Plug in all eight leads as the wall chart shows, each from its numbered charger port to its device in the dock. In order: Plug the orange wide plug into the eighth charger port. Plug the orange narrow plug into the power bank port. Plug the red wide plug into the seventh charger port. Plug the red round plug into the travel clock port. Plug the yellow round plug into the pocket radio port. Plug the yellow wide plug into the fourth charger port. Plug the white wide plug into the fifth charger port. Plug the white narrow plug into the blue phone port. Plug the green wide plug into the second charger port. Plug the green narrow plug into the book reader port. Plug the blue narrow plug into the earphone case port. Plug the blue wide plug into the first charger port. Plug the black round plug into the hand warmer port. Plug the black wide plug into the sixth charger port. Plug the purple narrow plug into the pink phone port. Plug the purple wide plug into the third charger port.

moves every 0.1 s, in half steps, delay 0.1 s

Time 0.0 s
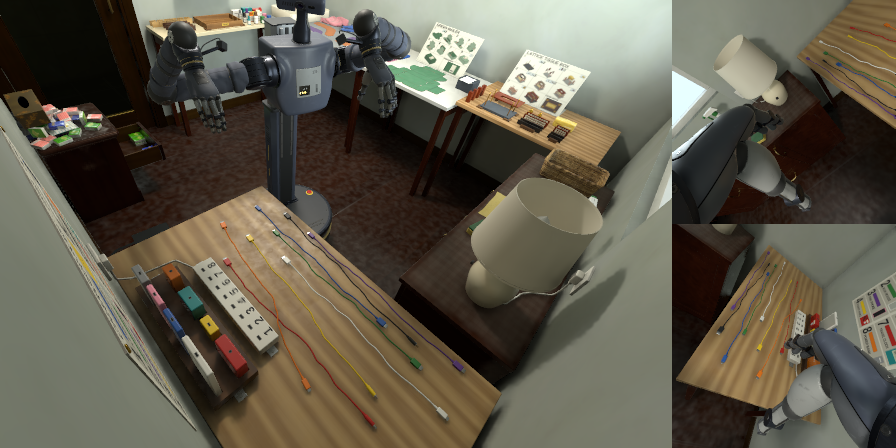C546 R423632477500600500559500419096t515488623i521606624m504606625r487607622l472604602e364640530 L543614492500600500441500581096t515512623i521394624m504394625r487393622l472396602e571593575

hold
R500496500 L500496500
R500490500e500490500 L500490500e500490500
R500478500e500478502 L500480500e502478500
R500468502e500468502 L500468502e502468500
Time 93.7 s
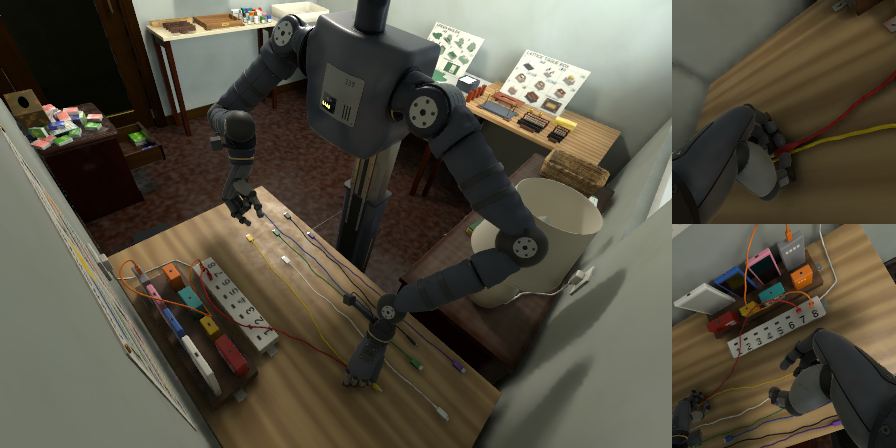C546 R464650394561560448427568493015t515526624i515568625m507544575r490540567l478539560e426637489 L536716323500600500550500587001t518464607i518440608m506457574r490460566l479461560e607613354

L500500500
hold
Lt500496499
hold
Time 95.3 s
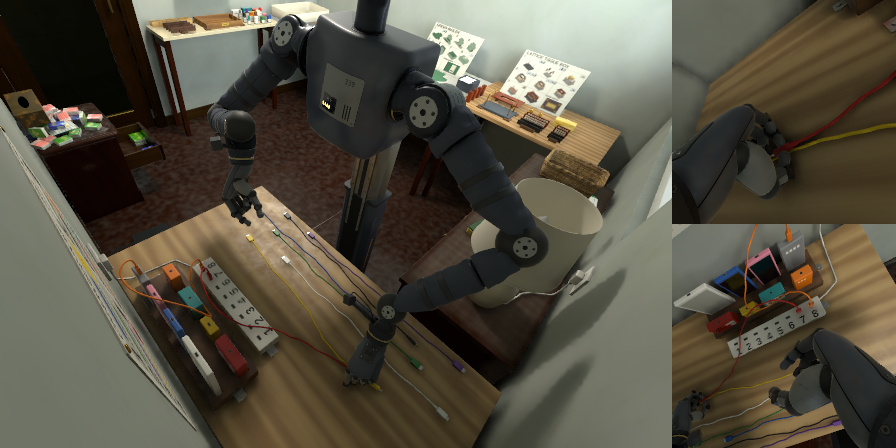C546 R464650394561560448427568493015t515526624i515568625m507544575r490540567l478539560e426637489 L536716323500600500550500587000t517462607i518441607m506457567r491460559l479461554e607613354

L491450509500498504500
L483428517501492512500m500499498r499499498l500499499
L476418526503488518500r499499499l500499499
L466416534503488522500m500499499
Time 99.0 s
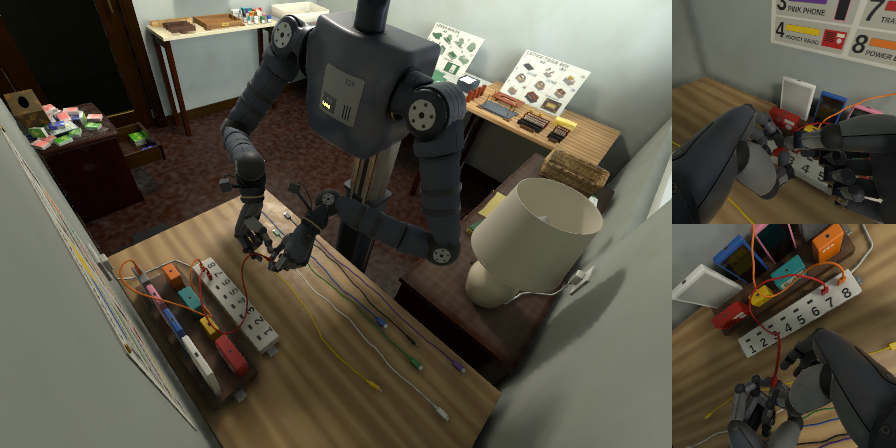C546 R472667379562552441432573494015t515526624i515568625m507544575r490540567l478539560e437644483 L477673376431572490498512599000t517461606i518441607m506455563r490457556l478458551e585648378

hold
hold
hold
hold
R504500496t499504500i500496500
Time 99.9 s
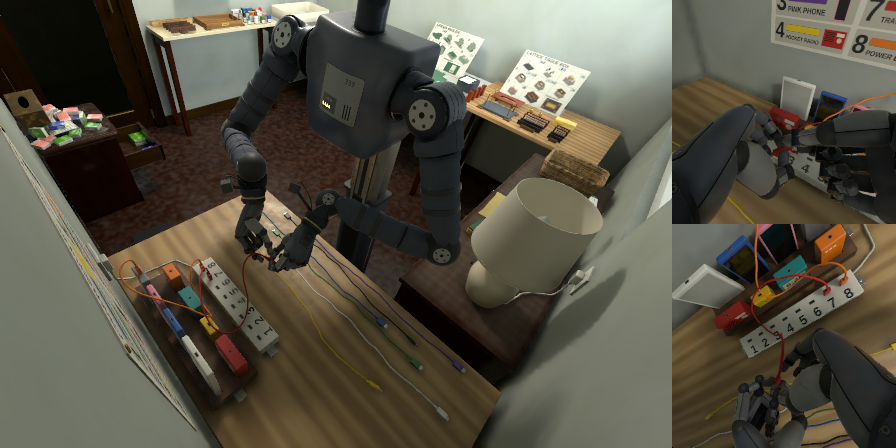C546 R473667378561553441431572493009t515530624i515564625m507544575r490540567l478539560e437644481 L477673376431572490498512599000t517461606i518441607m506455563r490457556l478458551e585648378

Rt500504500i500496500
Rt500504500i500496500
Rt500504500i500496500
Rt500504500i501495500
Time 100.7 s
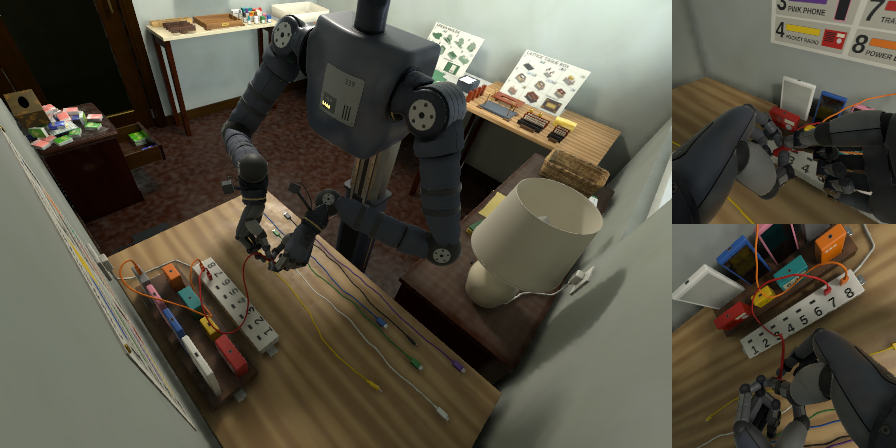C546 R473667377561553441431572494000t515537625i516556626m507544575r490540567l478539560e438645481 L477673376431572490498512599000t517461606i518441607m506455563r490457556l478458551e585648378

Rt501510496i502490496
Rt501511496i502489496m500500497r500500497l501501497
Rt501510497m500500497r500500497l501500497
Rm500500497r500500497l500500498
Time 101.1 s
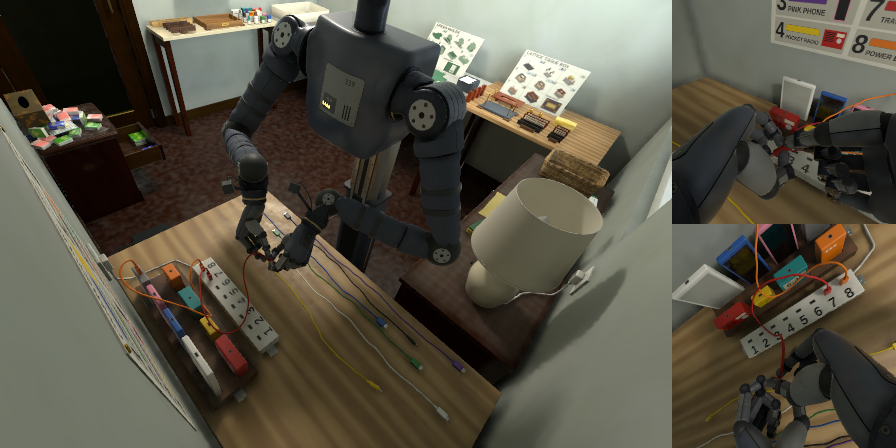C546 R473667377561553441431572494000t515538624i517555625m507544572r490540563l479539557e438645481 L477673376431572490498512599000t517461606i518441607m506455563r490457556l478458551e585648378

Rm500500497r500500497l500500498
hold
Rm500500497r500501497l500501498
Lt501496498i501504498
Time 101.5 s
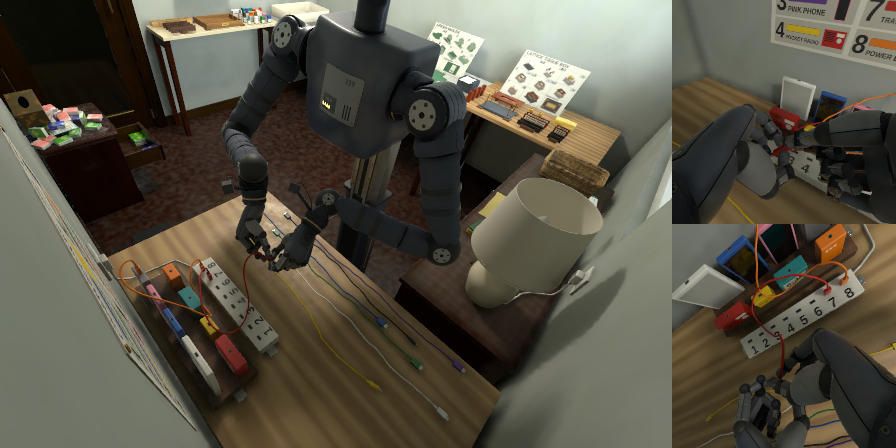C546 R473667377561553441431572494000t515538624i516555625m507544568r490540560l479540554e438645481 L477673376431572490498512599000t517461606i518441607m506455563r490457556l478458551e585648378

Rm500500497r500501498l500501498 Lt500499499i500501499
Lt500501500i500499500
Rm500501498r499501498 Lt500502500i500498500
Lt500503500i500497500
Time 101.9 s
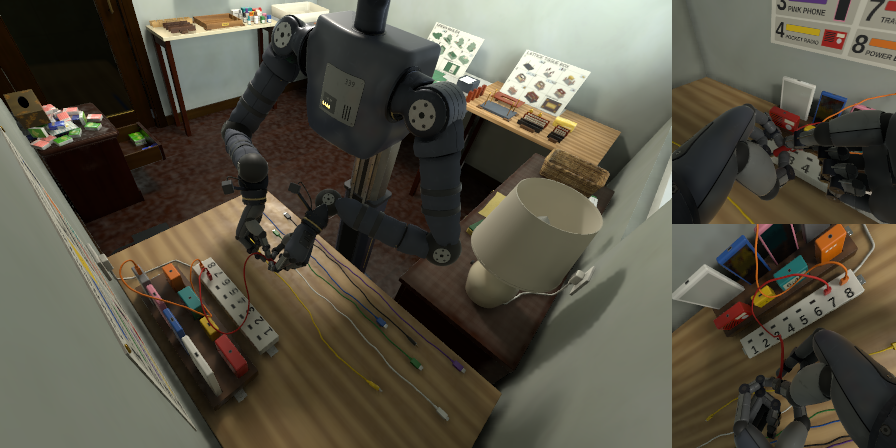C546 R473667377561553441431572494000t515538624i516555625m507544564r490541557l478541552e438645481 L477673376431572490498512599000t517462606i518440607m506455563r490457556l478458551e585648378

Lt500504500i499496500
Lt500509500i499494500m500501505r500502504l500502504
Li499496500m500502507r500501503l500501503
Lm500501507r500502507l501502506
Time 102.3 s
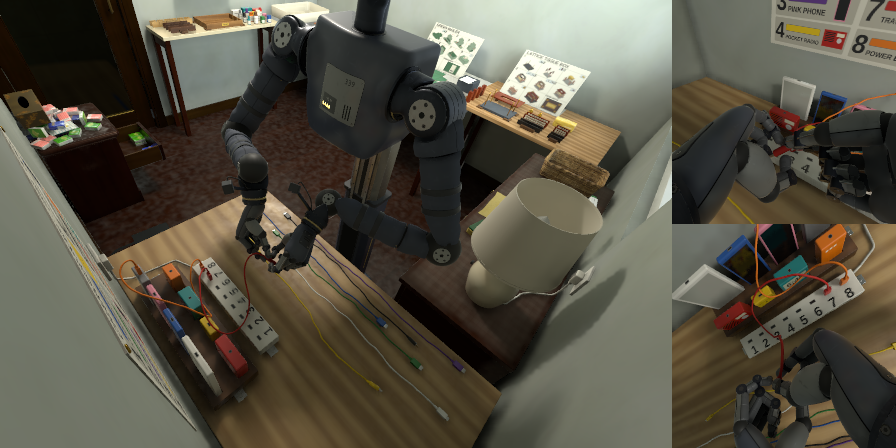C546 R473667377561553441431572494000t515538624i516554625m507545564r490542556l478541551e438645481 L477673376431572490498512599009t517469606i517434607m506456566r490458558l478459553e585648378

Lm500500506l501500503
Lr500500504l500500503
Lr500500502l500500502
R498498502 L502500500m500500501r500500502
R485494509 L514506499
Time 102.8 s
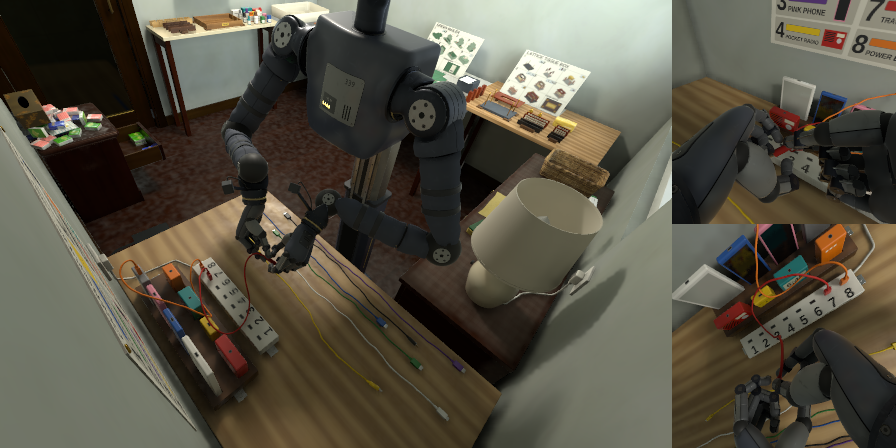C546 R473667377561553441431572494000t515538624i516554625m507545564r490542556l478541551e438645481 L477673376431572490498512599012t518472606i517433607m506457573r490459564l478460558e585648378

R469490514500498502500 L524512496r500500501l500500501
R465492510499492510500 L519514485500502496500
R470496498497486518500 L508512473499504492500
R469502490496480524500 L496508466497508490500l501501501
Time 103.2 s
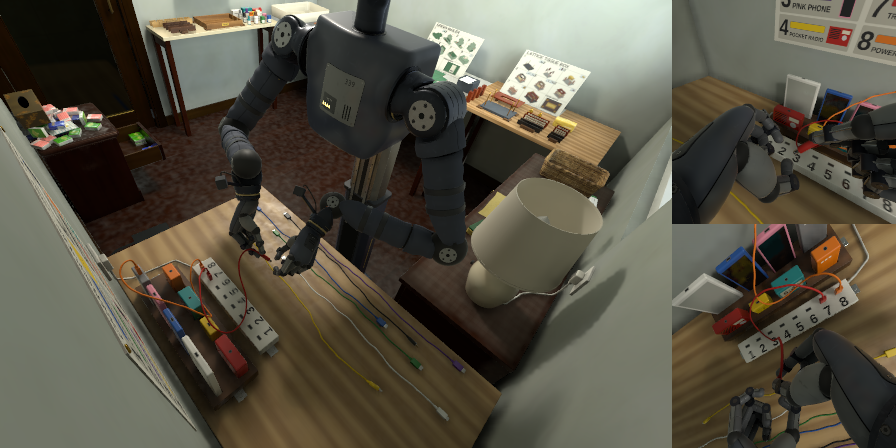C546 R468666379560555442429570492000t515538624i516554625m507545564r490542556l478541551e435643483 L480675374432573490499512599012t518472606i517433607m506457574r490460566l478460559e588646377

R467504484496478528500 L490504465495512486500
R465504484496478530500 L483502461495512484500
R463504484496478528500 L481502459497512484500e479482459
R461504484496478528500 L479500457497512484500
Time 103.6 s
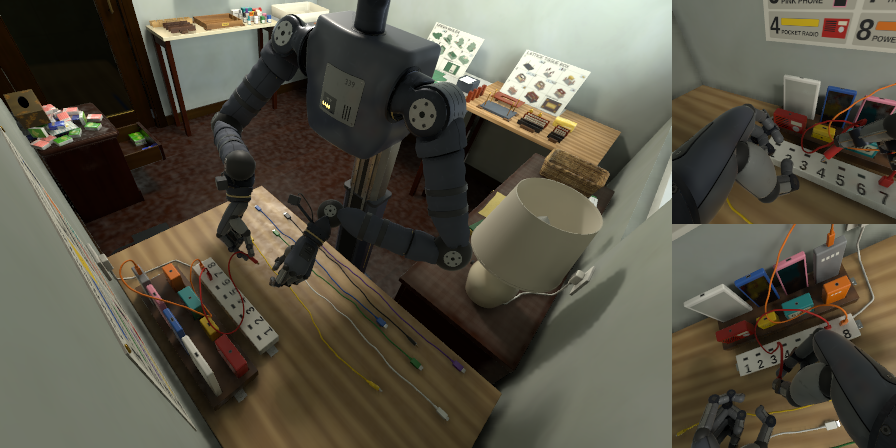C546 R461667377557565449419554478000t515538624i516554625m507545564r490542556l478541551e430639482 L479676367439579493507514599012t518472606i517433607m506457574r490460566l479461560e587643371

R461504483494476528500e474474494 L479500459495512484500
R461506483494476528500 L482502463495510486500
R461504483496478530500 L486502469497508490500
R463504482496478530500 L488500477497506492500
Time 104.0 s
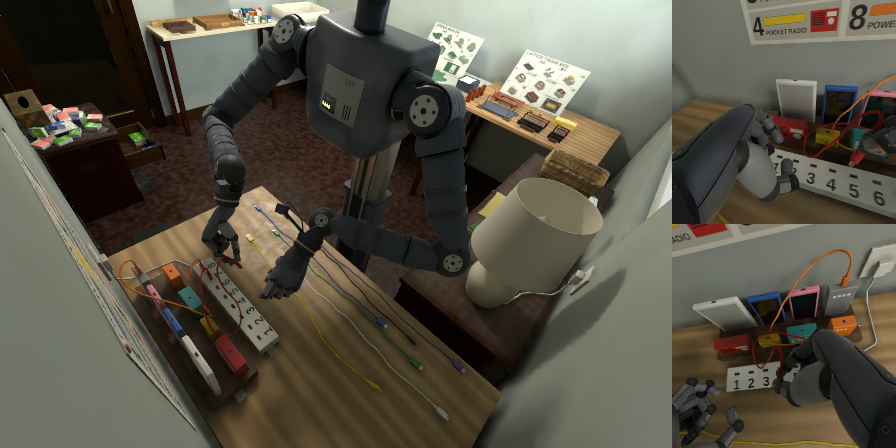C546 R453668373551574456415536462000t515538624i516554625m507545564r490542556l478541551e425634480 L475677358447585495517516597012t518472606i517433607m506457574r490460566l479461560e583640364

R459506481496478528500 L493500482498504494500
R444508476494478528500 L495500492
R428512469494478528500
R422516469496478528500e477472487
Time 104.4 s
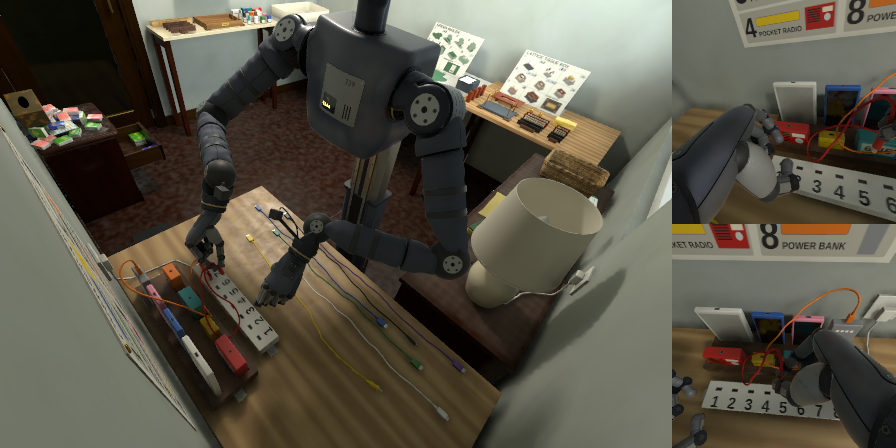C546 R443670369541583461417516447000t515538624i516554625m507545564r490542556l478541551e421630478 L473677354451587496521516596012t518472606i517433607m506457574r490460566l479461560e581638361

R428518471496480526500e481474485
R446526477495484520500
R465536484497490514500
R482544493499494508500
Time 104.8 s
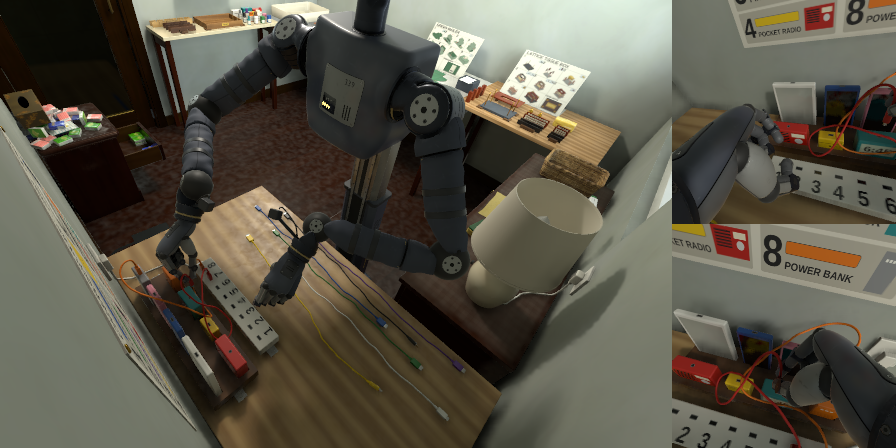C546 R428674362530588464424499435000t515538624i516554625m507545564r490542556l478541551e418625476 L473677354451587496521516597012t518472606i517433607m506457574r490460566l479461560e581638361

R496546498498496506500
R502530500
R502510500 L500500500
R500500500500502500500
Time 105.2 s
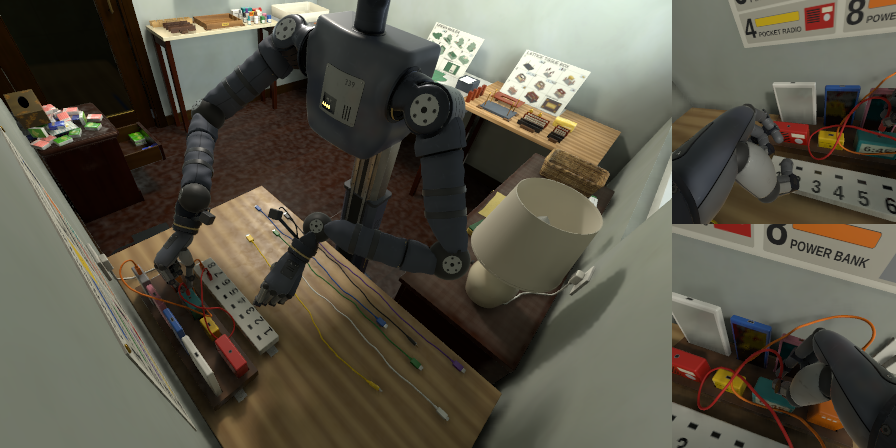C546 R425683361527589464427495432000t515538624i517554625m507545564r490542556l478541551e420628475 L473677355451587496521516597012t518472606i517433607m506457574r490460566l479461560e581638361

hold
hold
R500504502
R498508502500502498500
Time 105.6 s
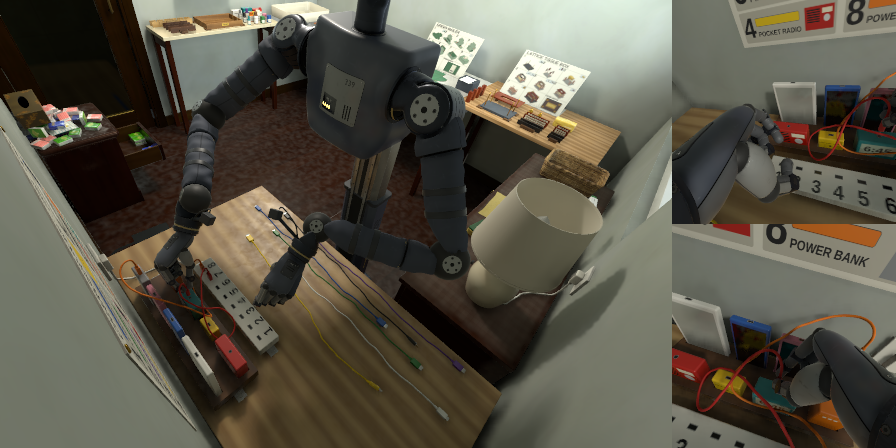C546 R425683361527589464426495432000t515538624i517554625m507545564r490542556l478541551e420628475 L473677354451587496521516597012t518472606i517433607m506457574r490460566l479461560e581638361

R498512502
R500510502
R500510502
R500508500
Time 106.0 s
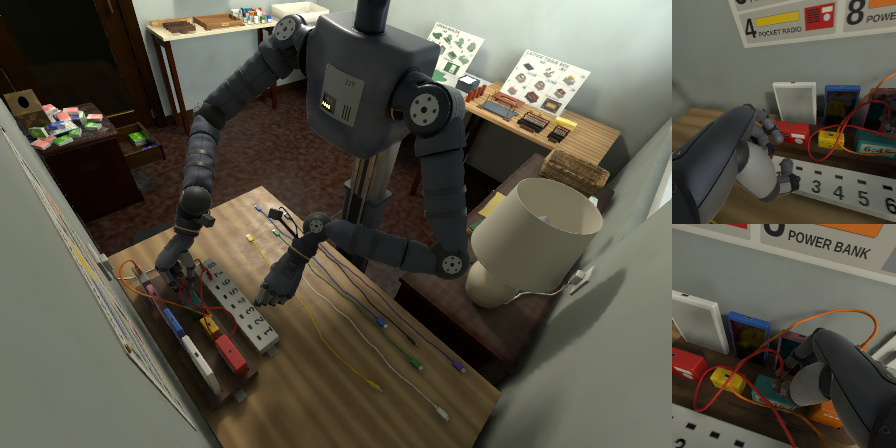C546 R425685362528589464426496433000t515538624i517554625m507545564r490542556l478541551e421629475 L473677354451587496521516597012t518472606i517433607m506457574r490460566l479461560e581638361

R500508500
R500510502
hold
hold
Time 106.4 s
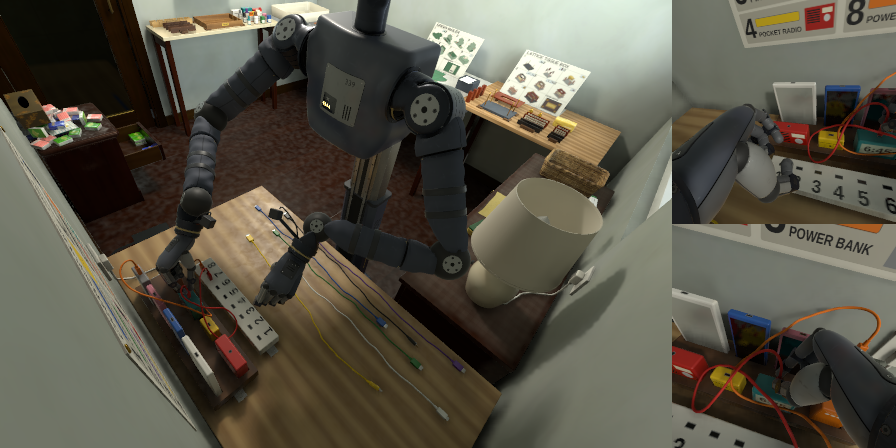C546 R425686362528589463426495433000t515538624i517554625m507545564r490542556l478541551e421630475 L473677355451587496521516597012t518472606i517433607m506457574r490460566l479461560e581638361

hold
R498512502
R498520502
R498524504
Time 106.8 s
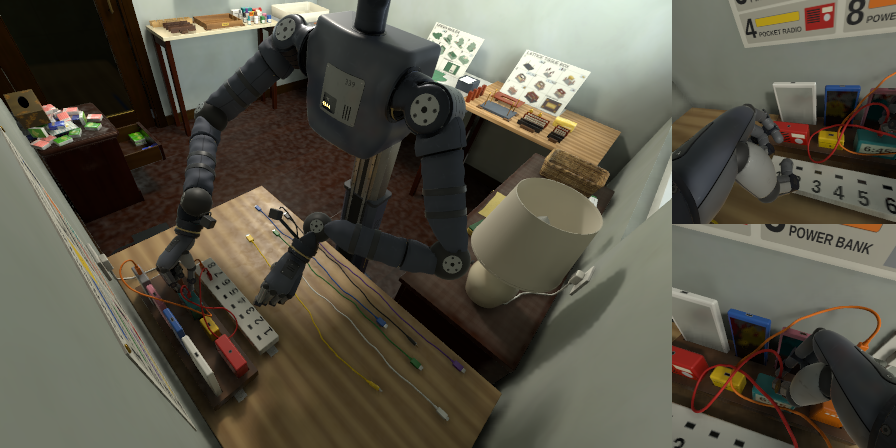C546 R425686362528589463426495433000t515538624i517554625m507545564r490542556l478541551e422630475 L473677355451587496521516597012t518472606i517433607m506457574r490460566l479461560e581638361

R498526504
R498528506
R500530506
R500524504
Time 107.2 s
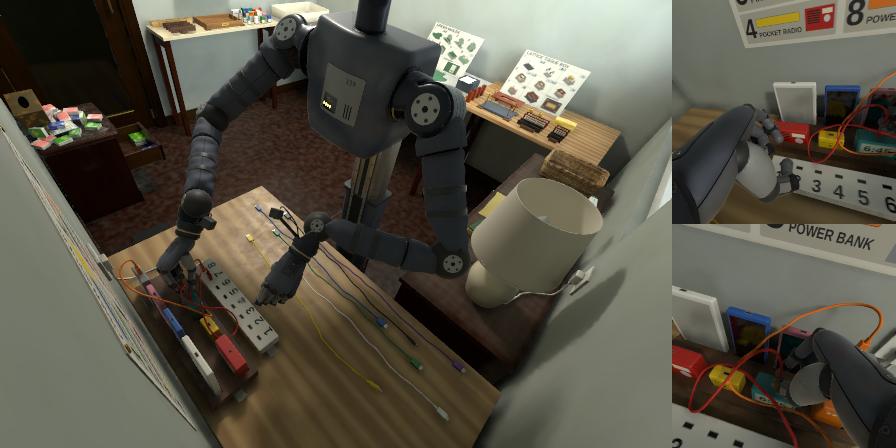C546 R425688362528589463426495433000t516538624i517554625m507545564r490542556l478541551e422631475 L474677355451587496521516596012t518472606i517433607m506457574r490460566l479461560e581638361

Rt499507498i501493498r500501500
Rm500500501r500501501l500500501
hold
R500522504t499505498i500495498r500500501 L500502496500502498500t500497500i500504500
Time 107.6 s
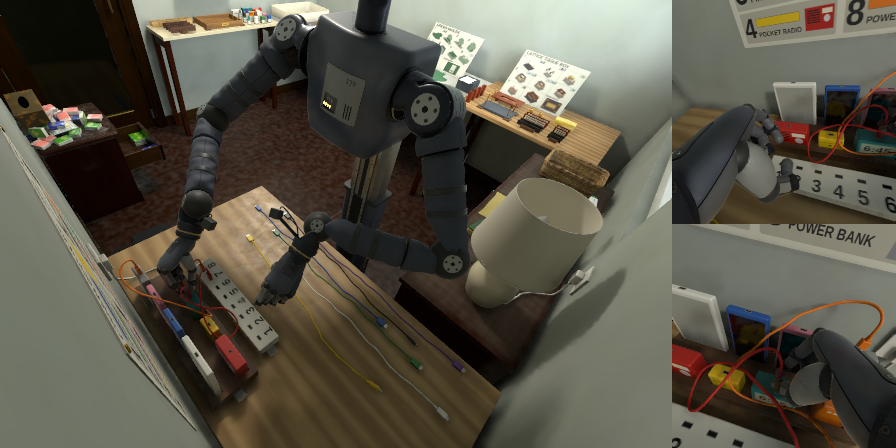C546 R425688362528588462426494433000t517538624i517555626m507545564r490542557l478541552e423631475 L474677355451587496521516596012t518472606i517433607m506457574r490460566l479461560e581638361

R500514502t500502499i500498499r500499500 L511504489500504496500t500498499i500502499l500500499
R500508500t500499500i500501500m500500499r500500499l500500499e496494496 L527506482500504494500t500497500i500502500l500500499
R500504500t500498500i500502500 L542508473499506490500t500499500i500501500
R500502500t500497500i500504500 L552508467499508488500t500497499i500503499m500500498r500500498l500500499e544456473
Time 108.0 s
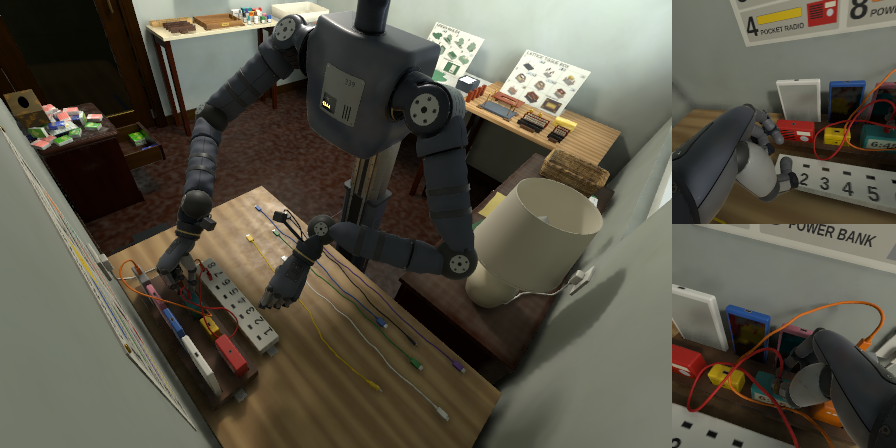C546 R425688362528589463426495433000t517537624i517556625m507545564r490542557l478541552e422630475 L478678353453588497524516596008t518470606i518435607m506457574r490460566l479461559e584636360

Rt500496500i500504500 L558508464499510488500t500501500i500501500m500499501r500500501l500500501e548448471
Rt499488500i499512500m500501503r500500503l501498502 L560508466499510488500t500499499i500503499m500499500r500500499l501500500e546446475
Rt499491500m500499507r500499504l501497503 L560510466499508486500t500501500i500500501m500500501r500500501l500500501
R500496502i499506500m500499504r500497505l501499505 L558510466497508486500t500497499i500502499m500500499r500500499l500500499
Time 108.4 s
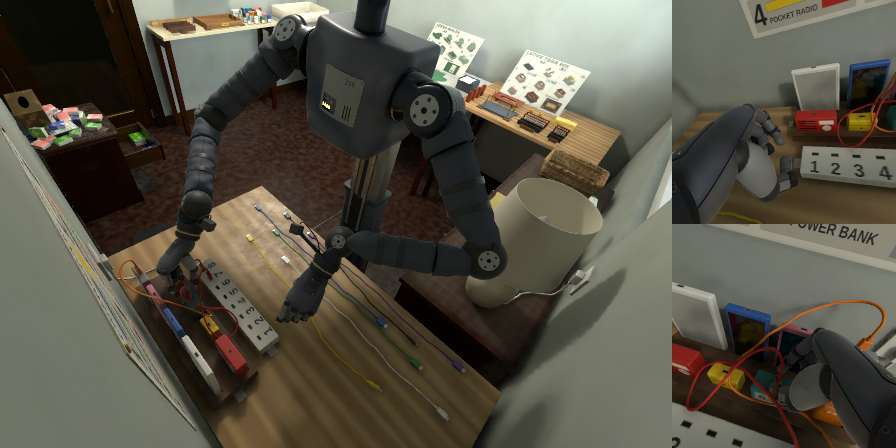C546 R425689362528589464426496433011t516528624i516565625m507545565r490542558l478540553e422630475 L490680345462592499531514594006t518469605i518438607m506456573r490460565l479461559e594626355

R495476510t499499500i499501500m500499506r500499505 L558510468497510486500t500501501i500499501m500500501r500500501l500500501
R487454523m500500502r500500505l501500502 L560510468499510486500t500501501
R487440541m499500502l500500502 L560510466499508486500
R496438554m499500502r500500502l500500502 L558510466499508486500
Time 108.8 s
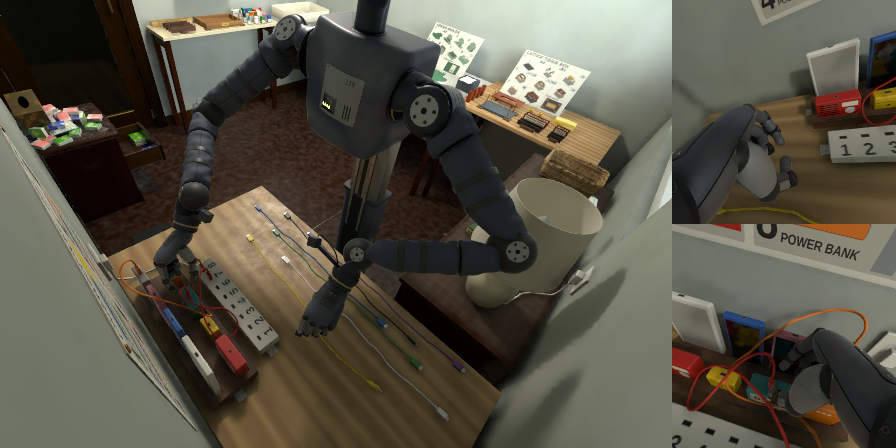C546 R423682365527589463426495433015t515526624i515568625m507544571r490541565l479539557e419628477 L503682338471596500539511591007t518469606i518437608m506457574r490460566l479461560e603616352

R512438557502502496500e473472554 L558508466499510488500
R527442550501506490500m500500502l501500501e481476543 L560510466497510488500
R542454533505512482500 L560510466497510486500
R551468517506518476500l500500501 L560512466499508486500
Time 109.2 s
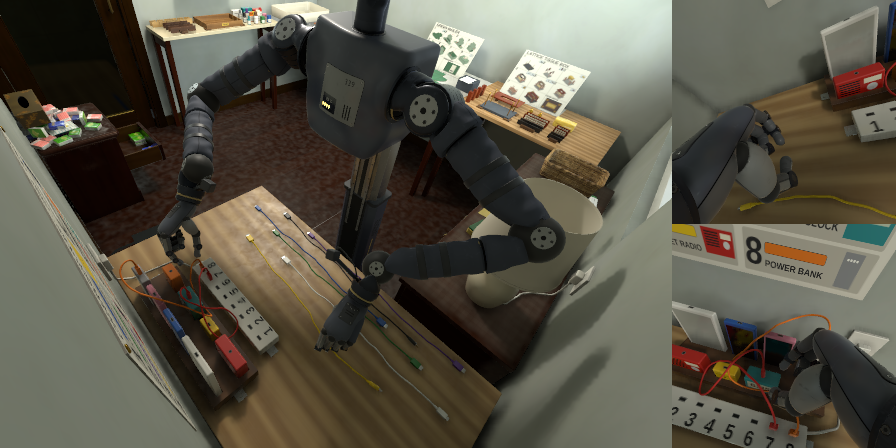C546 R427669376530588463423499436015t515526624i515568625m506544573r490540566l479539559e414623488 L516684331480598501546509588007t518469606i518437608m506456574r490460566l479461560e609605351

R560476504508522471500m500500501 L560514466499508486500
R566478502508524471500 L558516466499510486500
R566476502508524471500 L556520468499508488500
R566476502508522471500 L554526470499506492500
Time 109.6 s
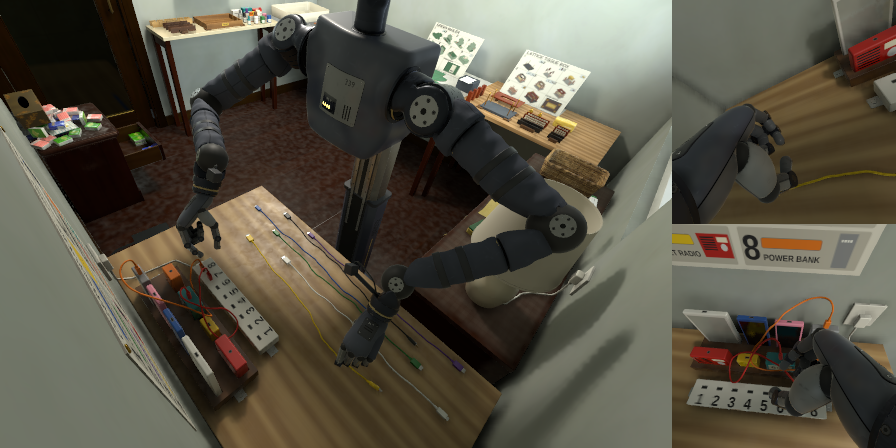C546 R440664378541583462416519450015t515526624i515568625m506543574r490540566l478539560e416625487 L529687324490600501553504585007t518469606i518437608m506456574r490460566l479461560e613596350

R566478502506522472500 L552534471499506492500
R568478504506522472500e518518471 L550538471500504494500
R566478504508522471500 L550542473500504494500
R566476502508522471500 L548542475498504494500
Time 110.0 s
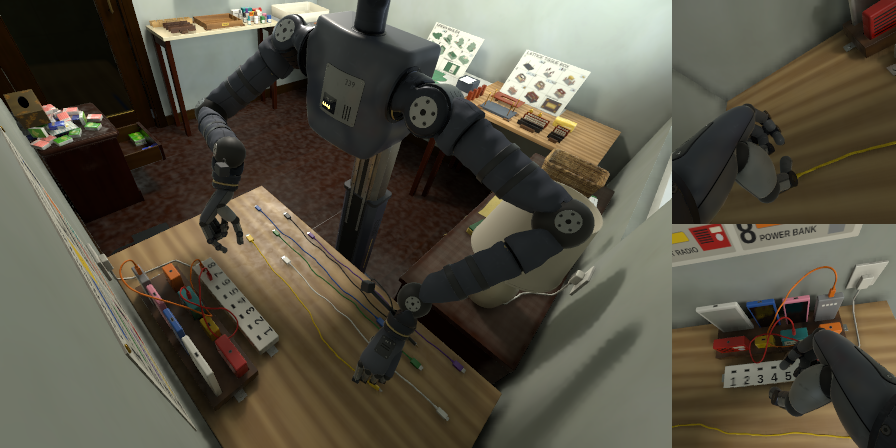C546 R455658378551575458414539466015t515526624i515568625m506543574r490540566l478539560e420630481 L541695318496600501556502583007t518469606i518437608m506456574r490460566l479461560e615593351

R568478502508522471500 L543540477
R568478504506522472500 L537534480500502496500
R564478504506522474500 L529526484500502496500
R558480504506520476500 L519518489500502496500
